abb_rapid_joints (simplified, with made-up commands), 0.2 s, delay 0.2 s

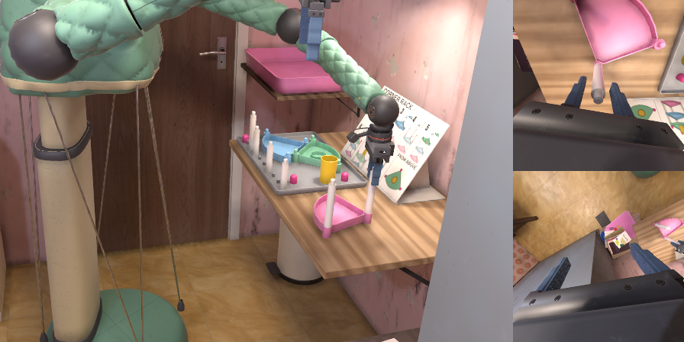R joints -59 85 86 103 93 -116 9, 524 -764 1463, 0 0 -100, 0 100 0, 110. L joints 73 2 -98 65 -103 75 -113, 822 -210 950, 0 0 -100, -1 100 0, 44. Torso joints 914. Base. Camera 382 -1832 1712, 5 91 -42, 100 -3 5
T_ROB_R: MoveAbsJ [-59.1,85.1,85.8,102.8,93.1,-116.1,8.6], v10, fine, tool0;
T_ROB_R: g_MoveTo 110.0;
T_ROB_L: MoveAbsJ [73.0,1.8,-98.0,65.4,-102.6,75.2,-112.9], v10, fine, tool0;
T_ROB_L: g_MoveTo 43.7;
Set_torso [913.8];
Set_base [0.0,0.0,0.0];

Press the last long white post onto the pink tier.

T_ROB_R: MoveAbsJ [-59.2,85.1,85.7,102.7,93.1,-116.0,8.5], v20, fine, tool0;
T_ROB_L: MoveAbsJ [75.3,3.4,-97.0,69.3,-101.5,77.4,-111.3], v200, fine, tool0;
Set_base [-0.1,0.1,0.0];
